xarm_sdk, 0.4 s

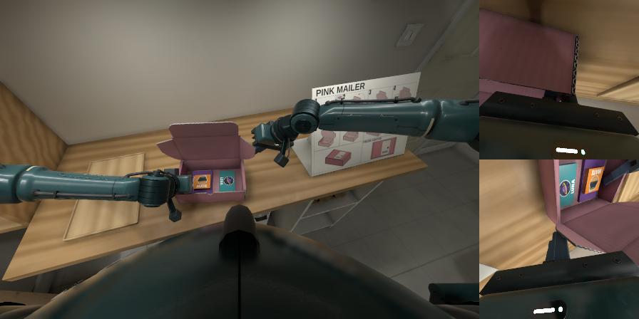R 487 -44 120, 26 51 -82, -23 86 46, 0. L 435 197 27, 63 3 -78, -5 100 0, 9. Base. Head 0 50. Camera 105 -1 533, 64 0 -76, 0 -100 0
right.set_servo_cartesian([487.4, -44.1, 120.5, 150.7, 19.6, -175.9])
right.set_gripper_position(0)
left.set_servo_cartesian([435.4, 196.5, 27.4, -180.0, 38.8, -177.0])
left.set_gripper_position(68)
base.move(0.0, 0.0, 0.0)
head.move(0.0, 49.9)

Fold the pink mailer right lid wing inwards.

right.set_servo_cartesian([469.9, -6.0, 124.1, 153.6, 27.0, -175.4])
left.set_servo_cartesian([435.4, 198.1, 18.4, -180.2, 38.6, -176.7])
left.set_gripper_position(3)
base.move(-0.1, 0.0, 0.0)
head.move(0.1, 49.8)
